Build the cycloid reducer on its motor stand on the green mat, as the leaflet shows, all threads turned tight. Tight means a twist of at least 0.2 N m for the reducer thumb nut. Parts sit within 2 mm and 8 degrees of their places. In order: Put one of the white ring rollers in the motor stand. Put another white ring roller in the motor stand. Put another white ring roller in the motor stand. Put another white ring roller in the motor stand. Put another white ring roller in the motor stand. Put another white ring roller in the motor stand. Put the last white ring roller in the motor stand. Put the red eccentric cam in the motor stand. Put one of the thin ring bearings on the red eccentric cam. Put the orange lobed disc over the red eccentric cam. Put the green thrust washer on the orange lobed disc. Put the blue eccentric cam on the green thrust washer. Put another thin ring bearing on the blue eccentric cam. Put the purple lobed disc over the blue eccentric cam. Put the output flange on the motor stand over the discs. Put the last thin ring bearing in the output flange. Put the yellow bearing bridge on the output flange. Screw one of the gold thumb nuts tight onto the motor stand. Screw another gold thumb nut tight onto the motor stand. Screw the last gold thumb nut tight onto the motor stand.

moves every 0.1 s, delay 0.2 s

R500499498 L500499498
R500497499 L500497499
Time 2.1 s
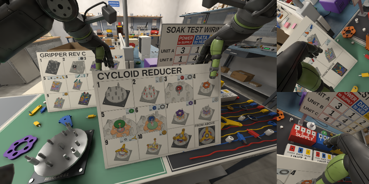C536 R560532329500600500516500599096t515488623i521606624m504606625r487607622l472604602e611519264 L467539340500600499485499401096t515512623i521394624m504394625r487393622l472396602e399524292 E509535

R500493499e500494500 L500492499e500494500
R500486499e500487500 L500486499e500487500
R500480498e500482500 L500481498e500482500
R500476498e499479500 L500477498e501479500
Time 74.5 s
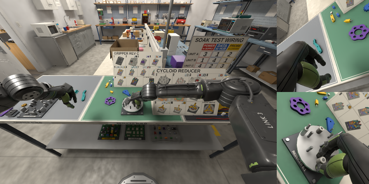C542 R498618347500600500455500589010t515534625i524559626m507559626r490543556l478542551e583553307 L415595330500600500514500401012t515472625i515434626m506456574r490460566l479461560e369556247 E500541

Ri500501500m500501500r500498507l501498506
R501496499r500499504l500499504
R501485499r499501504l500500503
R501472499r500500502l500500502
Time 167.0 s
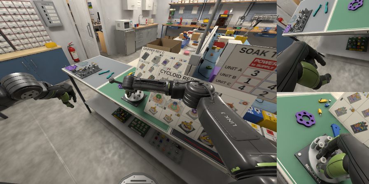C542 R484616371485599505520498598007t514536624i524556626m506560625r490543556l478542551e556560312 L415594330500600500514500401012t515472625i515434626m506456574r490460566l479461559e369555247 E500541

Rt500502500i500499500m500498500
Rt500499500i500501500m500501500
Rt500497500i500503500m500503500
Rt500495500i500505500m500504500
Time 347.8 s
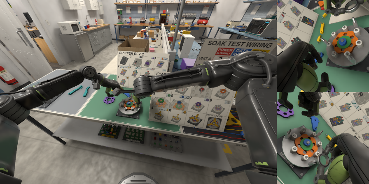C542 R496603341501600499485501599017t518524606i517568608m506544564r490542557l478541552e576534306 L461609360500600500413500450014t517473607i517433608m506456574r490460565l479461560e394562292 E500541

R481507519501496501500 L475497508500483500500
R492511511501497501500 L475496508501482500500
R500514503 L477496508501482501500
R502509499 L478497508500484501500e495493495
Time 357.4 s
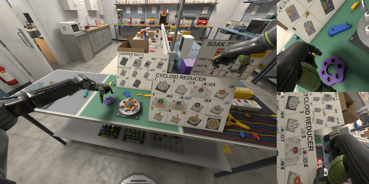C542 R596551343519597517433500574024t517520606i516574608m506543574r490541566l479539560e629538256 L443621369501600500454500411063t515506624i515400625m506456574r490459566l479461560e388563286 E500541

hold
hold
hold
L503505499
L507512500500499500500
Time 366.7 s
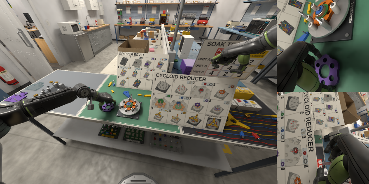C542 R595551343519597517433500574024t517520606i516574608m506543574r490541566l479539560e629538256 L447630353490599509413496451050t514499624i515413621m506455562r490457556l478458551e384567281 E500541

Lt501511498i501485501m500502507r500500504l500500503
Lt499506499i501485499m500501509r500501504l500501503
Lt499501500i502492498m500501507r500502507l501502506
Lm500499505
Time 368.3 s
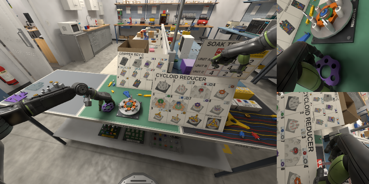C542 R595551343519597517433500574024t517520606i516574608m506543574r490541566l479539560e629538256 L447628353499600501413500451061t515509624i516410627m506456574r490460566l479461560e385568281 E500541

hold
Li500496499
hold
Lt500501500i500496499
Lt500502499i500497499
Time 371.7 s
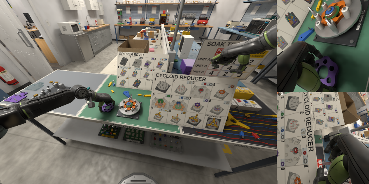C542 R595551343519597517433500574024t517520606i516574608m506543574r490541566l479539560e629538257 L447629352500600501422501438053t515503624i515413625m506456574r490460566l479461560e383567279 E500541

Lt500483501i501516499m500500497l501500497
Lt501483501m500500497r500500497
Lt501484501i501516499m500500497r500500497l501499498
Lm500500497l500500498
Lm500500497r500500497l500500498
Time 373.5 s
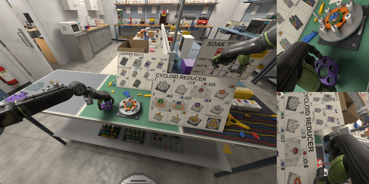C542 R595551343519597517433500574024t517520606i516574608m506543574r490541566l479539560e629538256 L447622351500600500422500438051t515501625i515414625m506455562r490458556l478458551e382565279 E500541

L508462498500501500500
L521467497500503500500
L535474496500505500500
L544485496500506500500e518493523
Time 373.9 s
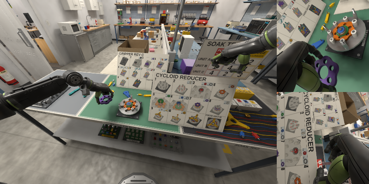C542 R595551343519597517433500574024t517520606i516574608m506543574r490541566l479539560e629538257 L450606351500600501421500438051t515501625i515414625m506455562r490457556l478458551e382559279 E500541

L549493496500506499500e522495524
L549499495500506499500e524498524
L546502495500506500500e525500523
L538511495501504500500e524505519
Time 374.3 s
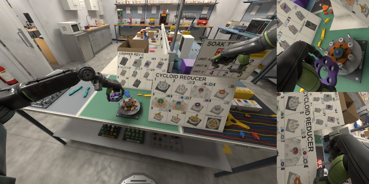C542 R595551343519597517433500574024t517520606i516574608m506543574r490541566l479539560e629538256 L469601350501600500416501446051t515501625i515414625m506455562r490457556l478458551e389556288 E500541

L527520496501503499500e517509513
L513522498500502499500
L503518499
L499510499
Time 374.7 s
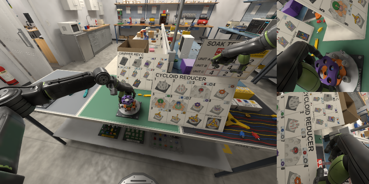C542 R595551343519597517433500574024t517520606i516574608m506543574r490541566l479539560e629538256 L484607349501600501413501451051t515501625i515414625m506455562r490457556l478458551e399558296 E500541

hold
hold
hold
L500503499504500501500
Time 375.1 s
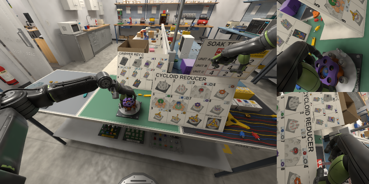C542 R595551343519597517433500574024t517520606i516574608m506543574r490541566l479539560e629538256 L485612349501600500413501451051t515501625i515414625m506455562r490457556l478458551e400560297 E500541

L501507499507501502500
L500506499
L500503500t500484501
L500501500501500500500
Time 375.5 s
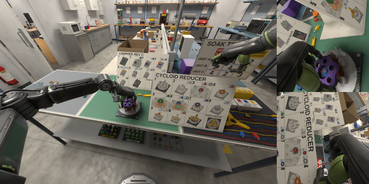C542 R595551343519597517433500574024t517520606i516574608m506543574r490541566l479539560e629538256 L485614349499600506412502452051t515501625i515414625m506455562r490457556l478458551e400561297 E500541

L499501500
L499501499
L499501499
L499501499
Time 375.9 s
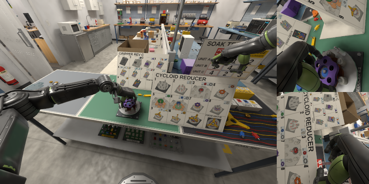C542 R595551343519597517433500574024t517520606i516574608m506543574r490541566l479539560e629538256 L485615349499600507412502452051t515501625i515414625m506455562r490457556l478458551e400561297 E500541

L499501499
L499502499
hold
L499500499
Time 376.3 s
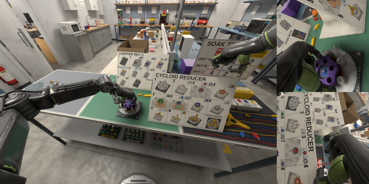C542 R595551343519597517433500574024t517520606i516574608m506543574r490541566l479539560e629538256 L485616349499600507412502452051t515501625i515414625m506455562r490457556l478458551e400562297 E500541

hold
hold
L499501498
L499502498
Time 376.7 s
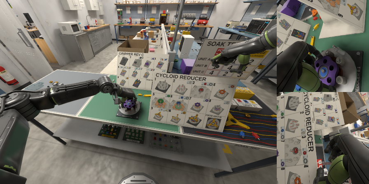C542 R595551343519597517433500574024t517520606i516574608m506543574r490541566l479539560e629538256 L485616349499600507412502452051t515501625i515414625m506455562r490457556l478458551e400562297 E500541

L499501499
hold
hold
Lt499488501i501512500
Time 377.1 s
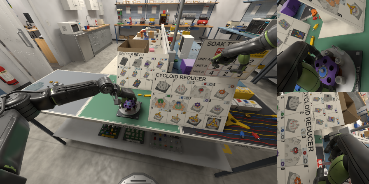C542 R595551343519597517433500574024t517520606i516574608m506543574r490541566l479539560e629538257 L486617349499600507412502452051t515501625i515414625m506455562r490457556l478458551e400563297 E500541

Lt500496500i501504500
Lt500501500i500499500
Lt500503500i500497500
L498500499t500505500i499495500
Li500496500
L499499499t500501500i500493500m500501503r500501502l500501501
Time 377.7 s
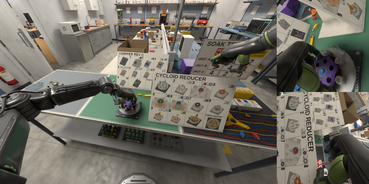C542 R595551343519597517433500574024t517520606i516574608m506543574r490541566l479539560e629538256 L485617349499600507412502452054t515503624i515412625m506455562r490457556l478458551e400563297 E500541

Lt500496500m500501507r500503503l501502505
L499497499m500502508r500502506l500501503
L493488497m500501507r500501504l501502505
L485479495m500500505r500500503l501501504
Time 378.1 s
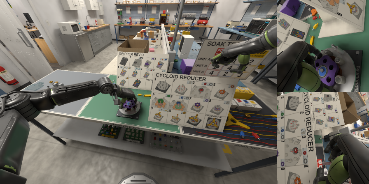C542 R595551343519597517433500574024t517520606i516574608m506543574r490541566l479539560e629538256 L485617349499600507412502452060t515505624i515405625m506456565r490459558l478459552e400563297 E500541

L471478490499501500500r500500502l501501504
L457481486498501500500m500499502r500500502l500500502e472490476
L450484484498501499500r500500502l500500502e467492468
L449487484498502499500m500500501r500500502
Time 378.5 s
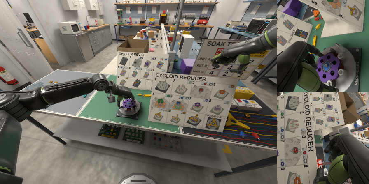C542 R595551343519597517433500574024t517520606i516574608m506543574r490541566l479539560e629538256 L478611347499600507412502452057t515502624i515404625m506457573r490460562l479461558e394560292 E500541

L449488485498502500500r500500502
L450488485498502500500r500500502
L450488484498501500500
L451488484497501500500
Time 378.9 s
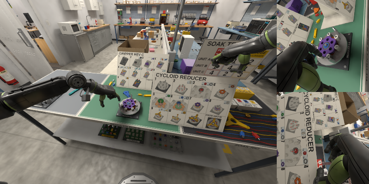C542 R595551343519597517433500574024t517520606i516574608m506543574r490541566l479539560e629537257 L457604341500600504411502454057t515502624i515404625m506457574r490460565l479461560e381558278 E500541

L452488485
L457489487498501500500
L466492489
L477494492499501501500e495496488
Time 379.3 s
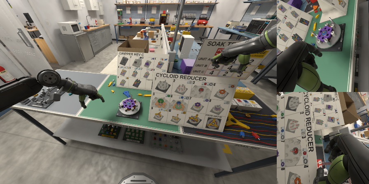C542 R595551343519597517433500574024t517520606i516574608m506543574r490541566l479539560e629537257 L436599334501600502410501456057t515502624i515404625m506457574r490460566l479461560e373557262 E500541

L488497496e497497495
L497498499e500499500
L500499499499500500500e500500501
Le500500501
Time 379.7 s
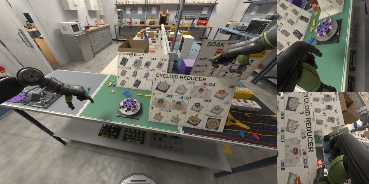C542 R595551343519597517433500574024t517520606i516574608m506543574r490541566l479539560e629538257 L425597331500600501410500457057t515502624i515404625m506457574r490460566l479461560e370557256 E500541

hold
hold
Rt500499504i500503506m500500505
Rt501491513i501513514m499505522
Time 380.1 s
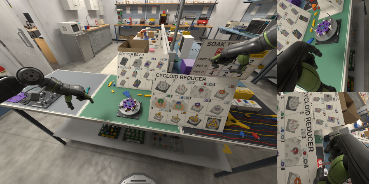C542 R595551343519597517433500574024t517520606i516574608m506543574r490541566l479539560e629538257 L425597330500600500410500457057t515502624i515404625m506457574r490460566l479461560e370556256 E500541

Rt502479517i503524516m498527543
Rt498472512i504526510m499552545
Rt498477505i506518503m500556529
Ri505508500m502535509
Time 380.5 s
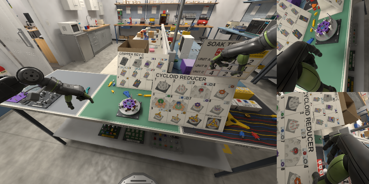C542 R595551343519597517433500574053t518506622i518593624m504555607r490541566l479539560e629538257 L425597331500600500410500457057t515502624i515404625m506457574r490460566l479461560e370556256 E500541

Rm502518500
Rt499498500
hold
hold
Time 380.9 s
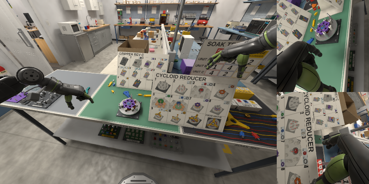C542 R595551343519597517433500574096t516488623i523604625m506603626r490541566l479539560e629538257 L425597331500600500410500457057t515502624i515404625m506457574r490460566l479461560e370556256 E500541

Rm500501500
B499496502
B497489506
B495482510
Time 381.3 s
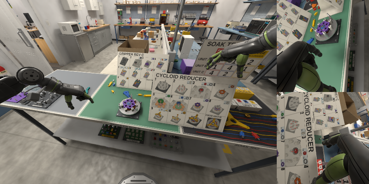C542 R595551343519597517433500574096t515488623i523604625m507606626r490541566l479539560e629538257 L425597330500600500410500457057t515502624i515404625m506457574r490460566l479461560e370556256 E500541

B493475514
B492468517
B490461521
L502499500 B489455524
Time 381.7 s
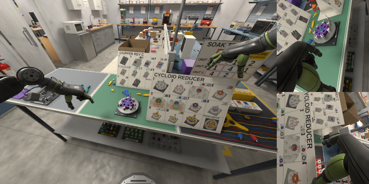C542 R596551343519597517433500574096t515488623i523604625m507606626r490541566l479539560e629538256 L426597330500600500410500457057t515502624i515404625m506457574r490460566l479461560e370556257 E500541

B487450527
B486446529
B486442532
B485438533
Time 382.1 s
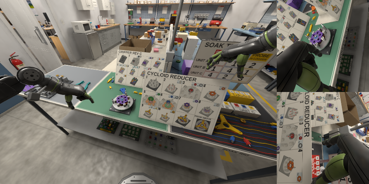C542 R596551343519597517433500574096t515488623i523604625m507606626r490541566l479539560e627538256 L426597331500600500410500457057t515502624i515404625m506457574r490460566l479461560e368556259 E500541

B485436534
B485436535
B484435535
B484435535
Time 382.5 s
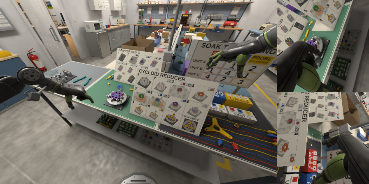C542 R595551343519597517433500574096t515488623i523604625m507606626r490541566l479539560e626538256 L425597331500600500410500457057t515502624i515404625m506457574r490460566l479461560e367557259 E500541

B485436535
B485438533
B485442531
B486446529
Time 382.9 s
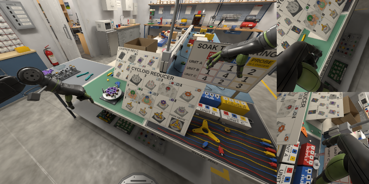C542 R595551343519597517433500574096t515488623i523604625m507606626r490541566l479539560e626538257 L425597331500600500410500457057t515502624i515404625m506457574r490460566l479461560e367557259 E500541

B488452526
B489456524
B491462521
B492469517
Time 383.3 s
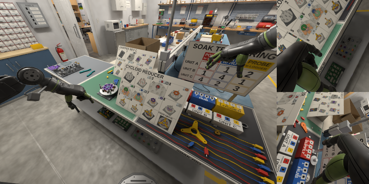C542 R595551343519597517433500574096t515488623i523604625m507606626r490541566l479539560e626538257 L425597331500600500410500457057t515502624i515404625m506457574r490460566l479461560e368557259 E500541

B493475513
B495483509
B498490506
hold
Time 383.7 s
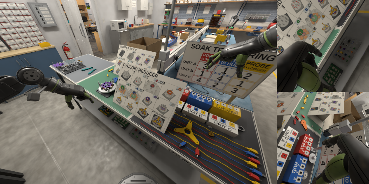C542 R595551343519597517433500574096t515488623i523604625m507606626r490541566l479539560e627537257 L425597331500600500410500457057t515502624i515404625m506457574r490460566l479461560e369557257 E500541

hold
hold
hold
hold
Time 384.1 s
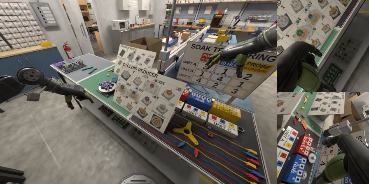C542 R595551343519597517433500574096t515488623i523604625m507606626r490541566l479539560e629537257 L425597331500600500410500457057t515502624i515404625m506457574r490460566l479461560e371557256 E500541

hold
hold
hold
hold
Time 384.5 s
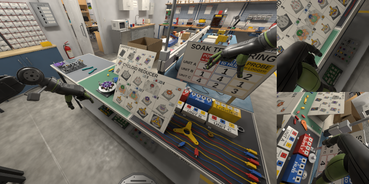C542 R595551343519597517433500574096t515488623i523604625m507606626r490541566l479539560e629538257 L425597331500600500410500457057t515502624i515404625m506457574r490460566l479461560e370557256 E500541

R500508505503498499500t500513502i500491501m500491500
R500519512505496498500t500516502i500488501m500488500
R500528518507495496500i500490500m500489500
R500534523510493496500m500489500
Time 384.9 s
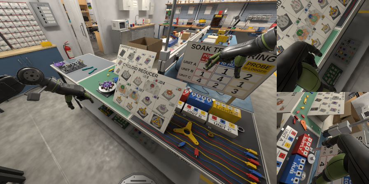C542 R596554345520596520431499573092t515493624i523598627m507602626r490541566l479539560e630538257 L425597331500600500410500457057t515502624i515404625m506457574r490460566l479461560e371557256 E500541

R500538525511492496500t500507500i501495499m500488500
R500539526511492496500t500511499i500491500m500488500
R500538526512493496500t500500498i500490500m500488500
R500538525512493497500t500506499i500490500m500488500e499510507
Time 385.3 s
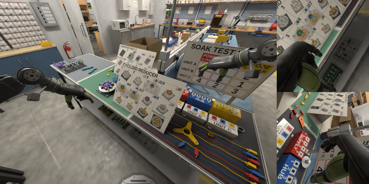C542 R595569356523591535424494565066t515507626i524589626m506587626r490541566l479539560e630544257 L425597331500600500410500457057t515502624i515404625m506457574r490460566l479461560e370557256 E500541

R500539526512492497500t500507499i500490499m500495499e498508508
R501539526512492498500i500495500m500494500
R501536524511493498500t500504500i500494500m500497500
R501532521510494498500t501506499i500496499m500494499r500500499l500500499
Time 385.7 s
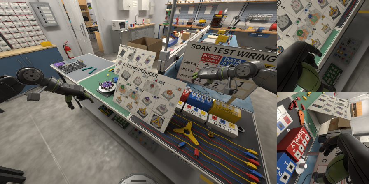C542 R596586369522582552417488554046t515515624i524576625m506575625r490541566l479539560e630548261 L425597331500600500410500457057t515502624i515404625m506457574r490460566l479461560e370556256 E500541

R500524516508495499500t500503500i500497500m500499500r500499500l500501500
R500517511506497499500t500505499i500497499m500498499
R501508505t501514497i499492499m500494498r500500498l501501498
R500501501501499500500t500503500i500498500m500499500r500501500l501500500
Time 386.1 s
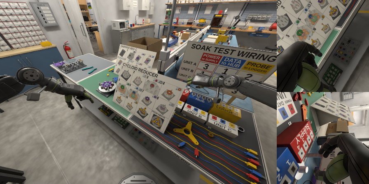C542 R596599378519574564412483545036t515520624i523572625m506571625r490540566l478539559e628554266 L425597330500600500410500457057t515502624i515404625m506457574r490460566l479461560e370556256 E500541

Rt500498501i500503501m500503501r500500501
Rr500500501l500499501
R500501500501500500500t500491501i500508500m500508501
R501507504503501498500
